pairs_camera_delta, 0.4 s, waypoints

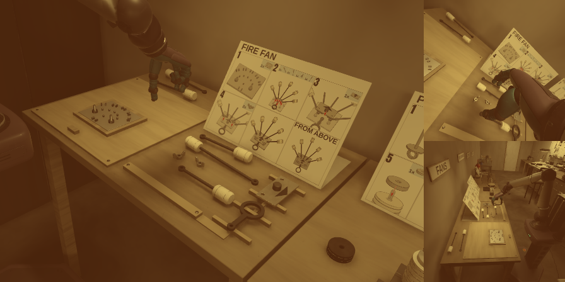R -111 -126 949, -8 85 53, 65 -36 67, 70, tips 15 4 124, 24 88 126, 6 90 125, -10 40 66, -21 39 59. Base. Camera 612, 7 -85 -53

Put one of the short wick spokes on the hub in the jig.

position x=+80 y=+100 z=-35 rotation rx=+0.1 ry=+0.1 rz=+0.0 grip=-8 thumb thumb_x=+0 thumb_y=+4 thumb_z=+0 index index_x=+0 index_y=-2 index_z=+0 middle middle_x=+0 middle_y=-4 middle_z=+0 ring ring_x=+0 ring_y=+0 ring_z=+0 little little_x=+0 little_y=+0 little_z=+1 | base forward=+0 left=+0 turn_left=+0.0
